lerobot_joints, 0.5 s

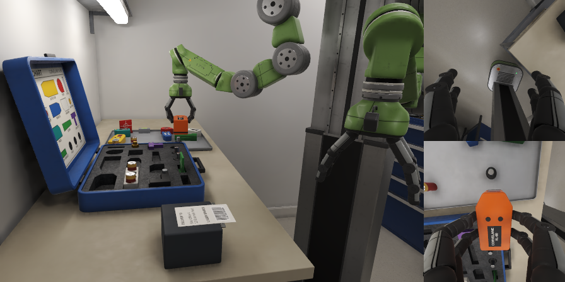R joints 73 -20 67 66 118 150 -100, 192 -568 997, 0 0 -100, -82 57 0, 52, tips 19 -33 146, 18 34 146, -18 34 146, -18 -34 146. L joints 6 -47 81 83 70 -159 165, 370 229 1026, 0 0 -100, 19 -98 0, 126, tips 18 74 147, 18 -74 147, -18 -74 147, -18 74 147. Torso joints 819. Base. Camera 907 395 1225, -66 -71 -26, -74 68 3
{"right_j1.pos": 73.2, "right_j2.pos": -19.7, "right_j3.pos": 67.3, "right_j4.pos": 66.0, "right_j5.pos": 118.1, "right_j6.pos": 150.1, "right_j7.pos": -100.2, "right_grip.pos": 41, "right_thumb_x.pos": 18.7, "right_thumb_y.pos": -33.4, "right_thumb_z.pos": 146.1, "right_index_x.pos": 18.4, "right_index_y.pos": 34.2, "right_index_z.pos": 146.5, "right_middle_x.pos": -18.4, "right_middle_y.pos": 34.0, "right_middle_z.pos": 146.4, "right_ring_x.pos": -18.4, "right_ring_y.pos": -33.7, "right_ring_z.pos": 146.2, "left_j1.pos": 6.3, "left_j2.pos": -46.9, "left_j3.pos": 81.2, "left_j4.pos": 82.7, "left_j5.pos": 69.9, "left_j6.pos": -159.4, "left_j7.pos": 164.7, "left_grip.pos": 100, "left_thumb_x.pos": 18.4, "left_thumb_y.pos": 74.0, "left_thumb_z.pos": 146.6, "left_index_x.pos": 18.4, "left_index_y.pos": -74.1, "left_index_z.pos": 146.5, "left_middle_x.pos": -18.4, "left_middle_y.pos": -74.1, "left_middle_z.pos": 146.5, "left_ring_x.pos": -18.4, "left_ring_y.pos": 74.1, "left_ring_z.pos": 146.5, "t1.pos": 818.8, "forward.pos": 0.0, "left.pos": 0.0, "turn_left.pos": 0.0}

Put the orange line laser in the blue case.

{"right_j1.pos": 50.6, "right_j2.pos": -13.4, "right_j3.pos": 67.4, "right_j4.pos": 59.9, "right_j5.pos": 118.0, "right_j6.pos": 150.5, "right_j7.pos": -79.2, "right_grip.pos": 29, "right_thumb_x.pos": 18.4, "right_thumb_y.pos": -10.3, "right_thumb_z.pos": 138.8, "right_index_x.pos": 18.4, "right_index_y.pos": 0.3, "right_index_z.pos": 134.9, "right_middle_x.pos": -18.4, "right_middle_y.pos": 0.4, "right_middle_z.pos": 134.7, "right_ring_x.pos": -18.4, "right_ring_y.pos": -0.5, "right_ring_z.pos": 134.6, "left_j1.pos": 6.4, "left_j2.pos": -46.1, "left_j3.pos": 79.7, "left_j4.pos": 83.4, "left_j5.pos": 70.4, "left_j6.pos": -159.9, "left_j7.pos": 165.1, "left_grip.pos": 100, "left_thumb_x.pos": 18.4, "left_thumb_y.pos": 74.0, "left_thumb_z.pos": 146.6, "left_index_x.pos": 18.4, "left_index_y.pos": -74.1, "left_index_z.pos": 146.5, "left_middle_x.pos": -18.4, "left_middle_y.pos": -74.1, "left_middle_z.pos": 146.5, "left_ring_x.pos": -18.4, "left_ring_y.pos": 74.1, "left_ring_z.pos": 146.5, "t1.pos": 821.1, "forward.pos": 0.1, "left.pos": 0.1, "turn_left.pos": 0.0}
